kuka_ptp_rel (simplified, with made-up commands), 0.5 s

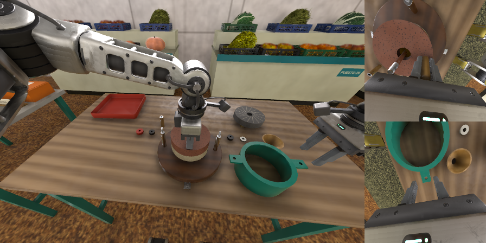R joints 100 86 -95 116 -80 90 -58, 351 -361 132, 0 14 -99, 100 -3 0, 42. L joints 111 13 -107 102 -72 74 -8, 377 -4 128, 0 0 -100, -100 3 0, 18. Torso joints 376. Base. Head 3 41. Camera 124 5 437, 75 5 -66, 6 -100 0

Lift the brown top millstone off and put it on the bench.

R: PTP_REL {A1 1.14, A2 -1.79, A3 -1.45, A4 0.99, A5 0.91, A6 -1.43, A7 2.63}
R: GRIP(45.0)
L: PTP_REL {A1 1.38, A2 0.43, A3 1.33, A4 0.04, A5 1.47, A6 1.49, A7 -0.28}
L: GRIP(0.0)
SET_torso({t1 3.7})
